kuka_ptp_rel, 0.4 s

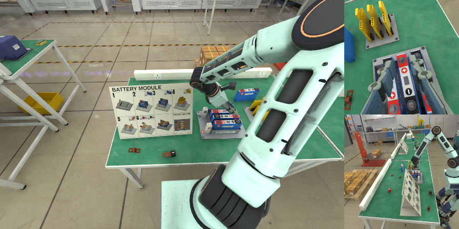R joints 43 37 53 123 101 -79 149, 427 -195 973, 0 -72 -70, -100 1 0, 31. Torso joints 358. Base. Camera -5 132 1488, 62 -3 -78, -4 -100 0

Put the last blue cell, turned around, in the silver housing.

PTP_REL {A1 0.06, A2 -0.04, A3 0.02, A4 0.04, A5 0.00, A6 0.05, A7 -0.01}
SET_base({forward -4.4, left -36.6, turn_left 0.10})
